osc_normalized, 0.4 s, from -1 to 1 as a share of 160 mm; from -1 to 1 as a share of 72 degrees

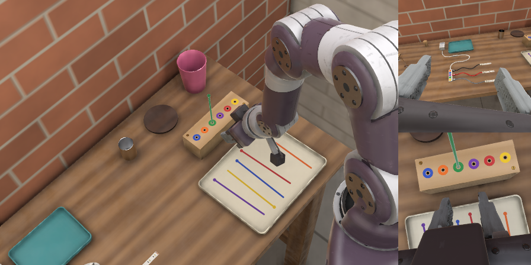R 259 -536 88, 36 -44 -82, -73 -69 5, 40. L 336 44 301, 62 -73 -29, -78 -56 -27, 94. Camera 276 134 1098, 5 -55 -83, -100 3 -8

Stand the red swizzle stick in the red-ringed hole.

[-0.161, 0.146, 0.057, 0.135, 0.159, 0.003, 0.14, 0.000, 0.000, 0.000, 0.000, 0.000, 0.000, -1.00]
